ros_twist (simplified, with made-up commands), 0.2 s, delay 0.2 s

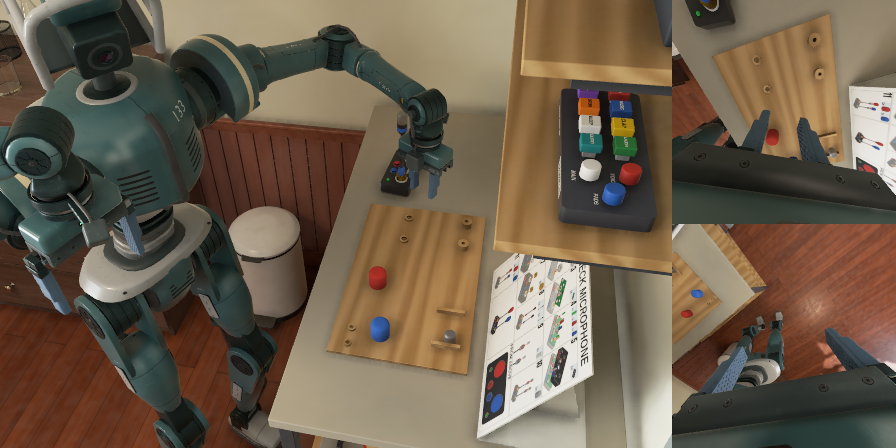R 321 -264 534, 0 0 -100, 0 -100 0, 110. L 389 442 194, 0 0 -100, 99 -13 0, 39. Base. Camera 931 -519 1152, -46 55 -69, 80 59 -6

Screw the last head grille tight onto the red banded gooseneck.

right_twist: {linear: {x: 0.000, y: 0.000, z: 0.000}, angular: {x: 0.00, y: 0.00, z: 0.00}}
right_gripper: {position: 0.110}
left_twist: {linear: {x: 0.148, y: -0.157, z: -0.091}, angular: {x: -0.01, y: -0.03, z: 0.42}}
left_gripper: {position: 0.039}
cmd_vel: {linear: {x: 0.000, y: 0.000}, angular: {z: 0.00}}
